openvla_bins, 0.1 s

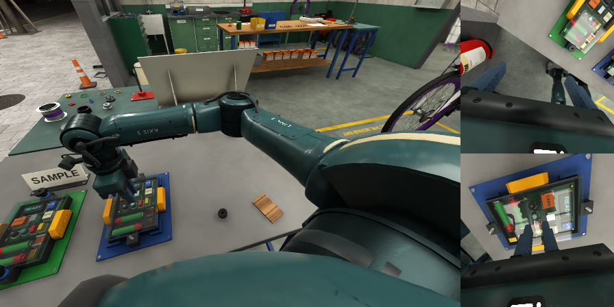R -271 113 468, 1 72 70, -28 -67 69, 19. L -568 185 156, 0 72 69, 80 -42 43, 110. Base. Head -37 44. Camera 479, 0 -72 -69

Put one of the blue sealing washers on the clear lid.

141 116 133 128 138 138 43 128 128 128 128 128 128 255 128 128 128 128 128
